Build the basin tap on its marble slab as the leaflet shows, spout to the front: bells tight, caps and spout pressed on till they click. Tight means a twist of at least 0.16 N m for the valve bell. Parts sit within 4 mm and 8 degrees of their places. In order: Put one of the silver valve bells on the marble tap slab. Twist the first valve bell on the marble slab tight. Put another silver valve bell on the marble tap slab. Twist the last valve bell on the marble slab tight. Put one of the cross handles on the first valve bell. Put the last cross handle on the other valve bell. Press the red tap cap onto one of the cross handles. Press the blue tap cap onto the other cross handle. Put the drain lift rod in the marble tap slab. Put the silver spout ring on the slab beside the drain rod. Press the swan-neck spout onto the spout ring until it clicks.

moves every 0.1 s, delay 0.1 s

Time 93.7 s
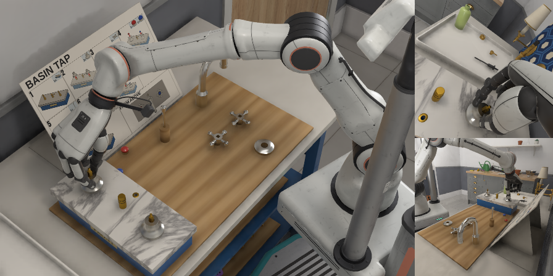C547 R432800501500600500430500428002t506548677i537578678m509563598r486559588l469557580e551711518

Rt514512496i494491495
Rt514513496i493491495
Rt514515496i494490495
Ri495489496
Rt511516496
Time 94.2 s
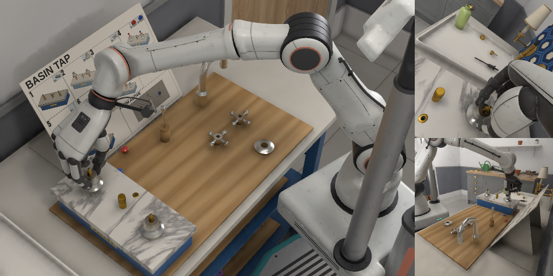C547 R432800500500600500430500428009t514543677i529584678m509563598r486559588l469557580e551711518

Rt501500499i499503500
Rt498497499i500506500
Rt497497499i501506500
Rt494499499i504503500
Rt491503500i509498500
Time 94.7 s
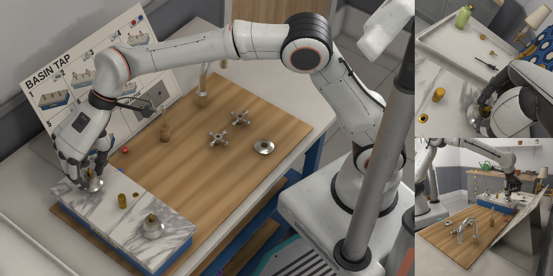C547 R432800500500600500430500428016t515539676i529590678m509563598r486559588l469557580e551711518

Rt488507500i511494500
Rt490508500i510492500
Rt497509499i503492499
Rt506512499i496488497
Rt512515498i492485496
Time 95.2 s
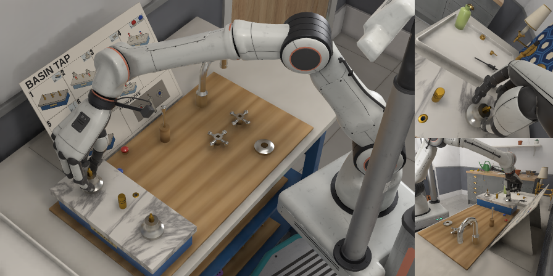C547 R432800500500600500430500428003t502548676i541581678m509563598r486559588l469557580e551711518

Rt515511499i494490497
hold
hold
hold
Ri495491497
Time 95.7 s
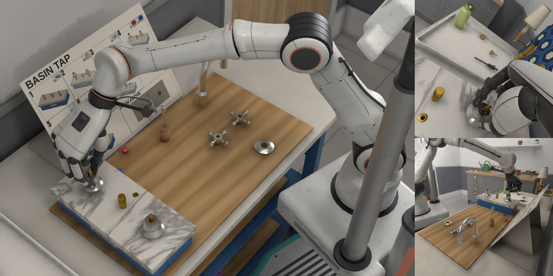C547 R432800501500600500430500428002t506547677i537578677m509563598r486559588l469557580e551711518

hold
hold
R501500499i496491496
Rt512513498
Rt509516497i497488495
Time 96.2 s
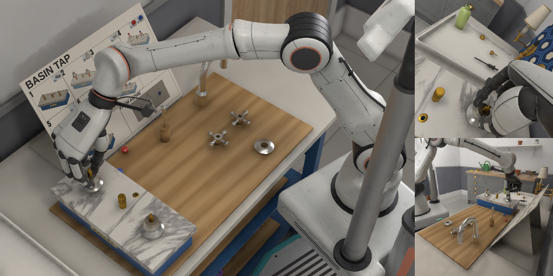C547 R432800501500600500430500428003t507546677i535579678m509563598r486559588l469557580e551711518

Rt504511498i499494498
Rt498503499i503502500
Rt496500499i504505500
Rt499497499i501507500
Rt506495499i494508500
